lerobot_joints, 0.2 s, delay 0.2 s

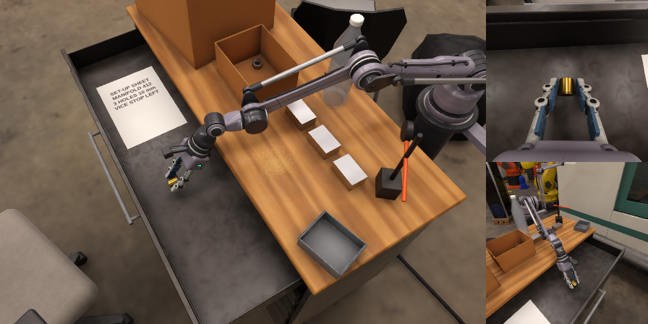R joints 17 78 113 7 56 164, 777 -209 797, 57 -6 -82, -6 -100 3, 33. Camera 858 364 1780, -24 -46 -85, -88 47 0
{"j1.pos": 16.8, "j2.pos": 78.2, "j3.pos": 113.0, "j4.pos": 7.2, "j5.pos": 55.7, "j6.pos": 163.9, "grip.pos": 31}

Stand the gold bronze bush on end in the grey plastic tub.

{"j1.pos": 16.8, "j2.pos": 75.8, "j3.pos": 111.5, "j4.pos": 7.2, "j5.pos": 55.7, "j6.pos": 163.9, "grip.pos": 29}
